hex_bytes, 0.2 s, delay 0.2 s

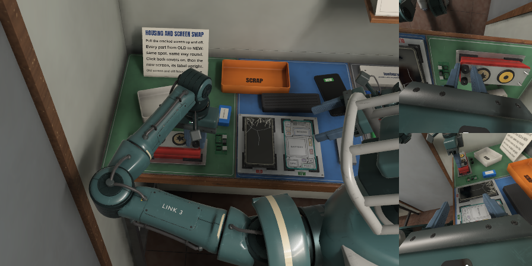R 290 863 734, -86 51 5, 6 0 100, 78. L -13 941 738, 0 100 1, -98 0 21, 25. Base. Camera 1010, 0 77 63, 100 0 0

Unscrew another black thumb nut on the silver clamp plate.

800800800800800800498800800800800800800FF3800800800
